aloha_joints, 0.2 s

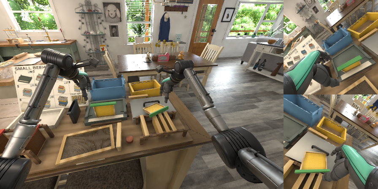R joints 52 20 -18 75 32 -92 16, 613 -212 1066, -17 15 -97, 98 2 -17, 49, tips 15 2 125, 15 89 126, 6 44 74, -10 40 66, -21 39 60. L joints 52 18 -21 92 21 -98 25, 598 185 1141, 2 -3 -100, -100 -7 -2, 76, tips 15 -2 125, 21 -90 126, 4 -96 125, -12 -96 121, -28 -97 106. Torso joints 360. Base. Head -8 32. Camera 101 -12 1438, 82 -12 -55, -14 -99 0
[0.916, 0.319, -0.360, 1.606, 0.361, -1.711, 0.432, 0.79, 0.015, -0.002, 0.125, 0.021, -0.090, 0.126, 0.004, -0.096, 0.125, -0.012, -0.096, 0.121, -0.028, -0.097, 0.106, 0.911, 0.340, -0.308, 1.317, 0.556, -1.604, 0.278, 0.51, 0.015, 0.002, 0.125, 0.015, 0.089, 0.126, 0.006, 0.044, 0.074, -0.010, 0.040, 0.066, -0.021, 0.039, 0.060, 0.360, 0.000, 0.000, 0.000, -0.139, 0.559]

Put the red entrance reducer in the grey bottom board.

[0.915, 0.320, -0.360, 1.606, 0.361, -1.711, 0.432, 0.64, 0.015, -0.010, 0.125, 0.021, -0.082, 0.126, 0.004, -0.084, 0.125, -0.012, -0.083, 0.121, -0.028, -0.091, 0.109, 0.953, 0.351, -0.297, 1.214, 0.646, -1.596, 0.102, 0.40, 0.015, 0.010, 0.124, 0.015, 0.078, 0.125, 0.006, 0.044, 0.074, -0.010, 0.040, 0.066, -0.021, 0.039, 0.060, 0.360, 0.000, 0.000, 0.000, -0.139, 0.561]
